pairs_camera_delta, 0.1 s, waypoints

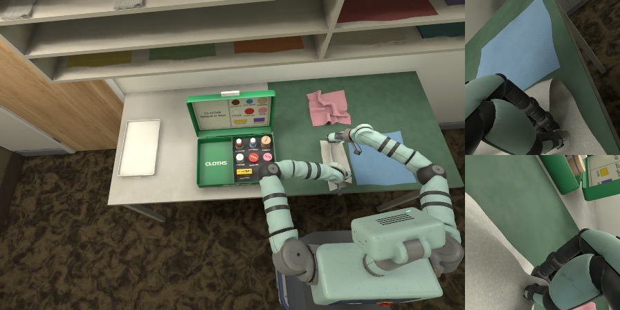R 504 -72 1272, 10 14 99, -98 -17 12, 0, tips 13 29 103, 17 38 104, 4 36 104. L 512 124 1186, -1 43 90, -92 36 -18, 0, tips 13 -26 104, 17 -37 104, 3 -36 104. Base. Camera 1209, -7 -39 -92

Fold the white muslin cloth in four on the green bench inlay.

R: position x=-4 y=+9 z=-8 rotation rx=-1.0 ry=+3.3 rz=-1.3 thumb thumb_x=+3 thumb_y=+26 thumb_z=-12 index index_x=-2 index_y=-17 index_z=-10 middle middle_x=+1 middle_y=-8 middle_z=-5 | L: position x=-3 y=+15 z=+2 rotation rx=+2.4 ry=+6.2 rz=-0.3 thumb thumb_x=+3 thumb_y=-30 thumb_z=-13 index index_x=-3 index_y=+17 index_z=-9 middle middle_x=+1 middle_y=+7 middle_z=-4 | base forward=+0 left=-1 turn_left=+0.0
